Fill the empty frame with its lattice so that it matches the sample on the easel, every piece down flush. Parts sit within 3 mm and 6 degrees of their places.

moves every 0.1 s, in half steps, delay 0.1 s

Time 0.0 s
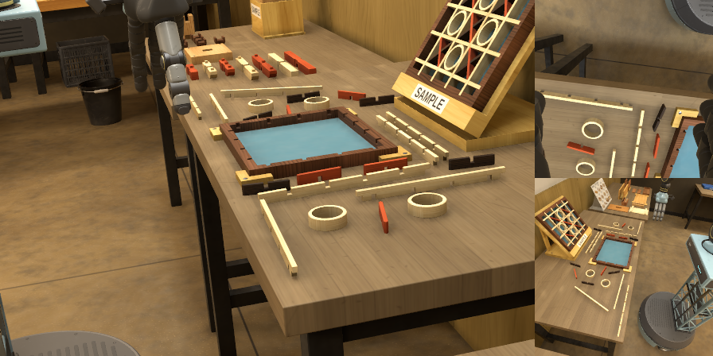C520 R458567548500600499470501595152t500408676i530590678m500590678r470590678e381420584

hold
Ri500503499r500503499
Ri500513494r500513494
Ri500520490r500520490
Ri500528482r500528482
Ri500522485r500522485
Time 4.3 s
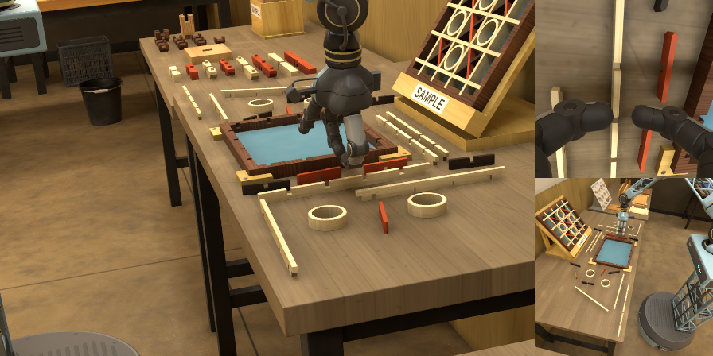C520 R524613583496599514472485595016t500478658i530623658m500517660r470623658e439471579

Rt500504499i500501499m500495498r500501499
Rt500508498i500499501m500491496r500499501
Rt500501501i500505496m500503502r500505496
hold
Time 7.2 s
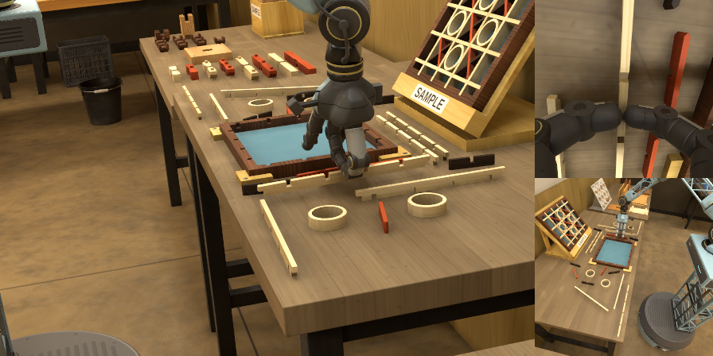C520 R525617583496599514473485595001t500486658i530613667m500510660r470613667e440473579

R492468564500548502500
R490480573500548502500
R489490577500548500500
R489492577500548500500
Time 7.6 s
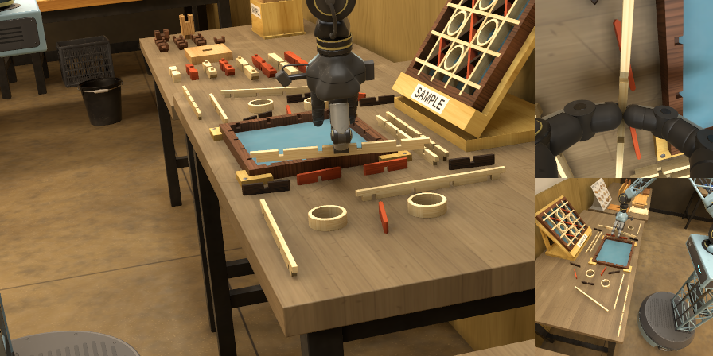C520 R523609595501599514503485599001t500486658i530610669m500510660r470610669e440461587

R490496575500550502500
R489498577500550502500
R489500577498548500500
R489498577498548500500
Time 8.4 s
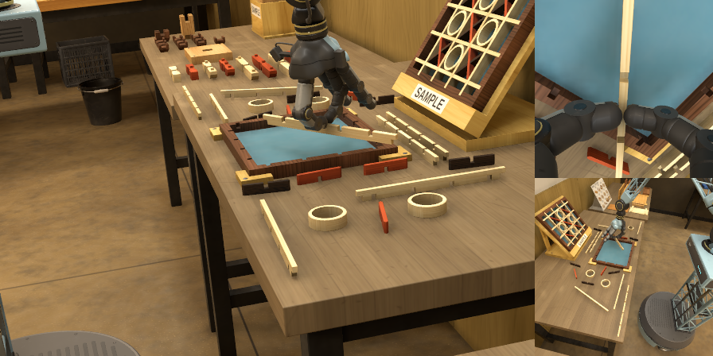C520 R520609627510599510568486572001t500486658i530610669m500510660r470610669e447446617

R489504577498548502500
R492508576498548500500
R489514569500544500500
R491516557500540502500
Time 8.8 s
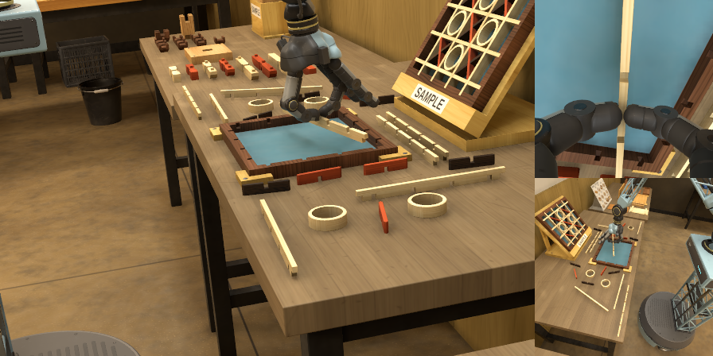C520 R518610643512599506589487544001t500486658i530610669m500510660r470610669e450442638

R493522537500528502500
R496524520500516500500
R499516506500506500500
R500504500500502500500
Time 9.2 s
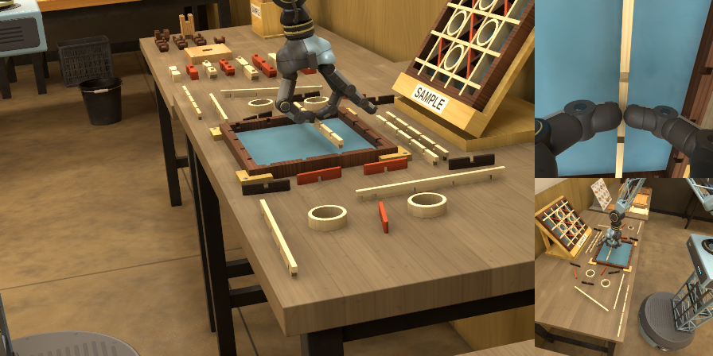C520 R516614651513599503596487524001t500486658i530610669m500510660r470610669e453444649

hold
hold
hold
hold
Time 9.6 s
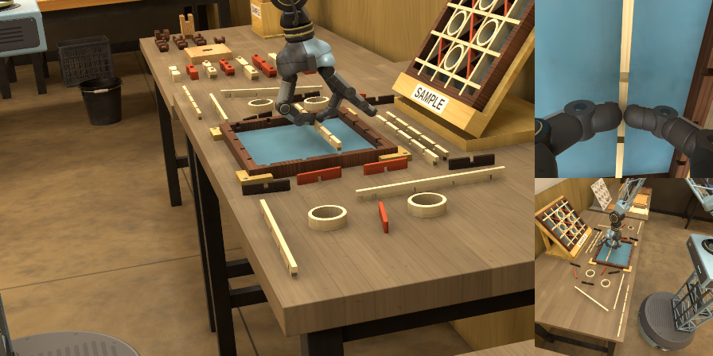C520 R516614651513599503596487523001t500486658i530610669m500510660r470610669e453445650

R498500500500502500500
R498506500
R500510500
R502512500
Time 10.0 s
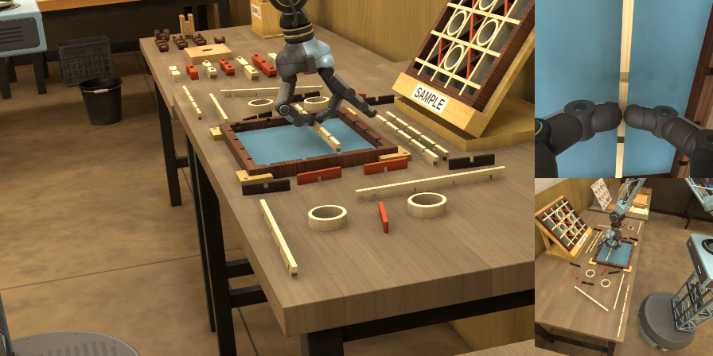C520 R516615651513599503597487522001t500486658i530610669m500510660r470610669e453445650

R500512500
R500512500
R500510500
R502510500
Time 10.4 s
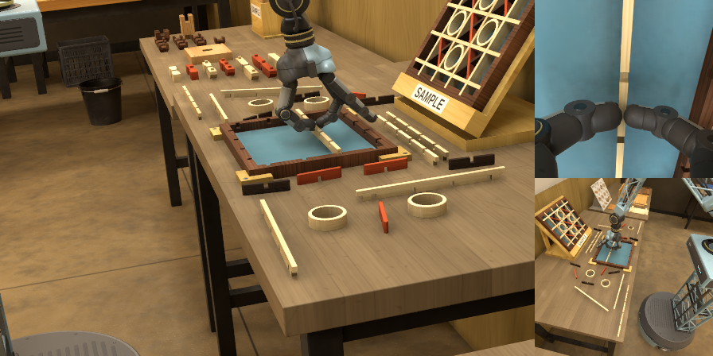C520 R516618651512599503597487522001t500486658i530610669m500510660r470610669e455447650

R500512500
R500510500
R500506500
hold
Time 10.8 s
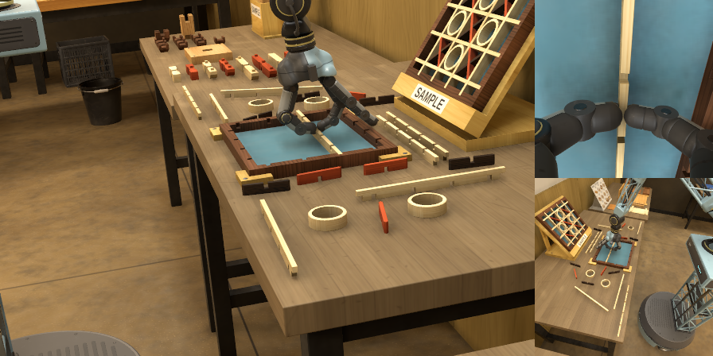C520 R517619651513599503597487522001t500486658i530610669m500510660r470610669e456448650

hold
R500500500
hold
hold
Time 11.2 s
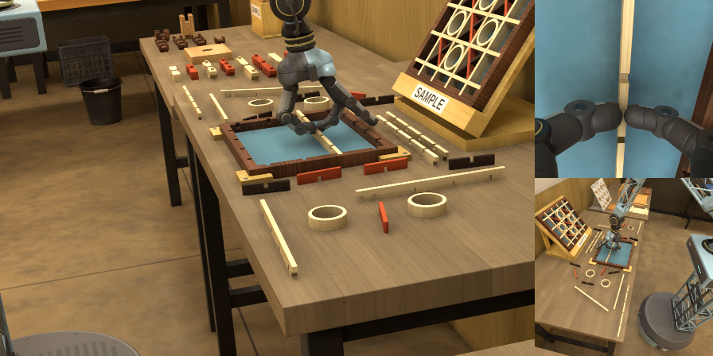C520 R517619651513599503597487522001t500486658i530610669m500510660r470610669e456448650

hold
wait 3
R500498500
hold
R500500500
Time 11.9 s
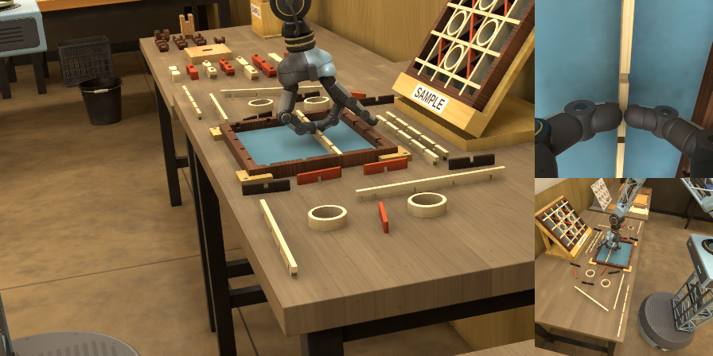C520 R517619651513599503597487522001t500486658i530610669m500510660r470610669e456448650

R500504500498502500500
R500506500496502499500
R500506500496500499500
R500504500
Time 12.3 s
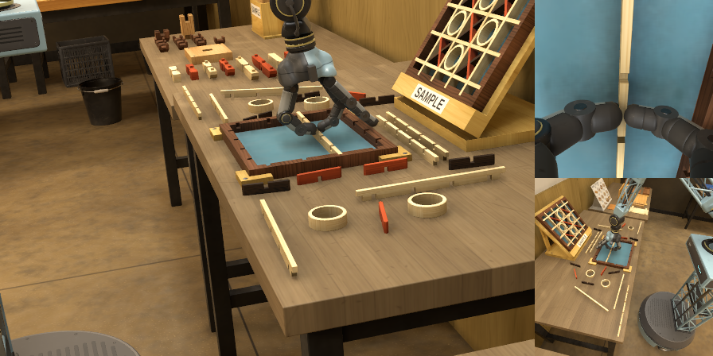C520 R517620651513599501597487522001t500486658i530610669m500510660r470610669e456449652

hold
hold
R500500500t500502499i500503498m500498500r500503498
R500498500t500501500i500501500m500499500r500501500
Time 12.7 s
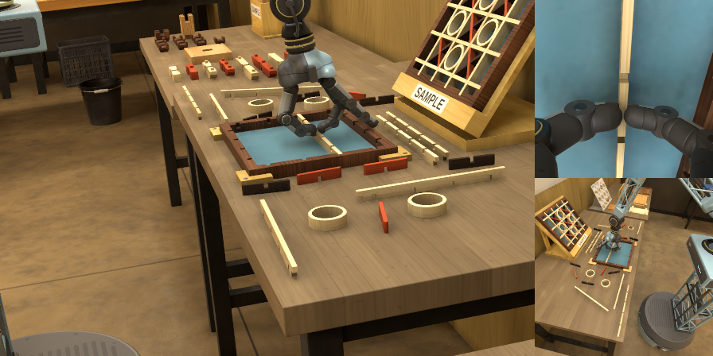C520 R517620651513599501597487522001t500486658i530610669m500510660r470610669e456449653

Rt500499500m500501500
R500498500
R500496500t500498500i500499501m500502500r500499501
Rt500496500i500506496m500505500r500506496
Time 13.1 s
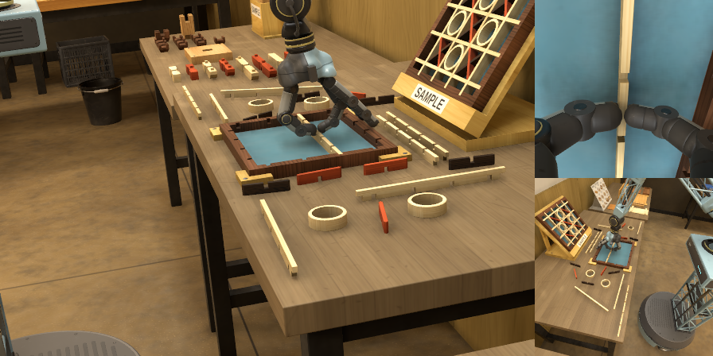C520 R517620651513599501597487522001t500486658i530610669m500511660r470610669e456449653

R500492500t500495500i500510493m500506500r500510493
R500484498500502500500
R505456487499506504500i500507494r500507494
R512434468496510509500i500507494r500507494
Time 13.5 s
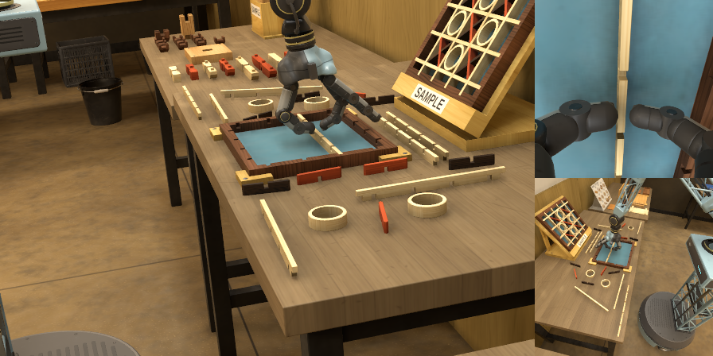C520 R517618651513599501597487522011t500482658i530617663m500516660r470617663e455447653

R526432436493516513500
R538448409493518515500
R543468390493518517500
R545484382493518517500r500501499
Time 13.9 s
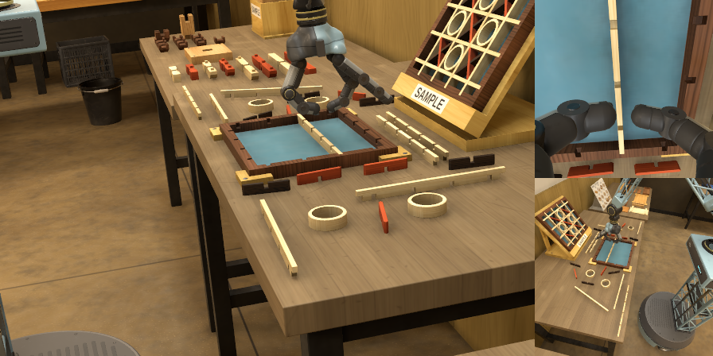C520 R521606639505600496599495512013t500481658i530624658m500517661r470624658e452443653

R545494382495520517500
R544502384495520517500
R545508382495520517500
R541516390495518515500
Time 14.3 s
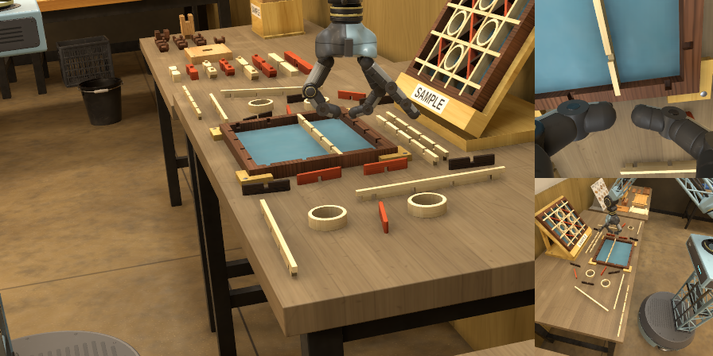C520 R530604615491599493600508498013t500481658i530624658m500517661r470625657e459453645

R534526405495516513500
R526536428496512509500
R516540460497508506500
R507536485
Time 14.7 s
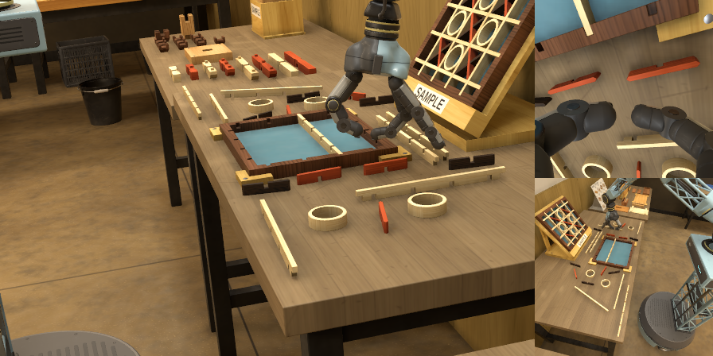C520 R537608595480598492597519486013t500481658i530624658m500517661r470625657e466471635

R500522500
hold
R500500502500500500500
hold
